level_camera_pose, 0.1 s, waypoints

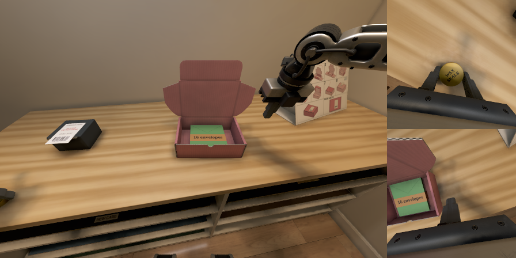R 249 240 363, 0 96 26, 100 0 0, 0. L -564 387 148, -11 96 24, 91 0 43, 52. Base. Head 0 40. Camera 402, 0 65 76, 100 0 0
R562560341500596526600500500000 L359597287489596524591500543052 B500500500 E500500

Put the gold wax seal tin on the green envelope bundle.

R562560341500596527600500500000 L361589284489596524591500543047 E499499
